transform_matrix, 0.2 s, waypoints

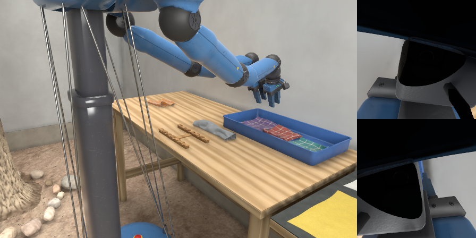R 779 -42 133, 37 8 -93, 93 -3 37, 30. L 779 41 133, 37 -11 -92, -93 0 -37, 30. Base. Camera -336 -848 478, 52 79 -32, 84 -55 1
right matrix: 0.003 0.929 0.370 0.779 0.996 -0.034 0.077 -0.042 0.084 0.368 -0.926 0.133; gripper: 0.030
left matrix: -0.043 -0.927 0.372 0.779 -0.994 0.002 -0.110 0.041 0.102 -0.375 -0.922 0.133; gripper: 0.030
base: 0.000 0.000 0.000

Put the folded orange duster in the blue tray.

right matrix: 0.003 0.929 0.369 0.779 0.997 -0.033 0.076 -0.042 0.083 0.368 -0.926 0.153
left matrix: -0.041 -0.932 0.361 0.779 -0.994 0.003 -0.107 0.041 0.099 -0.363 -0.927 0.153; gripper: 0.031
